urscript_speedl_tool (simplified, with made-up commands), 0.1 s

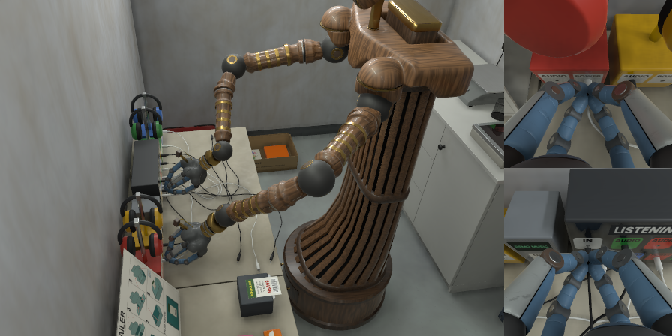R -334 1265 1416, -80 59 -12, 31 57 76, 5, tips 0 -12 179, 13 0 179, 1 12 179, -12 0 179. L -292 1323 1095, -75 65 -12, -56 -54 63, 5, tips 0 12 179, 13 0 180, 0 -12 179, -12 -1 179. Base. Camera 1381, 0 63 77, 100 -1 0

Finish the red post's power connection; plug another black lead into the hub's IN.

right: speedl(in_tool([0.013, -0.008, 0.012, 0.00, 0.00, 0.00]), a=5)
right: rq_move(255)
right: set_thumb([0.000, 0.000, 0.000])
right: set_index([0.000, 0.000, 0.000])
right: set_middle([0.000, 0.000, 0.000])
right: set_ring([0.000, 0.000, 0.000])
left: speedl(in_tool([0.006, 0.012, 0.007, 0.00, 0.00, 0.00]), a=5)
left: rq_move(255)
left: set_thumb([0.000, 0.000, 0.000])
left: set_index([0.000, 0.000, 0.000])
left: set_middle([0.000, 0.000, 0.000])
left: set_ring([0.000, 0.000, 0.000])
set_base([-0.001, 0.000, 0.01])
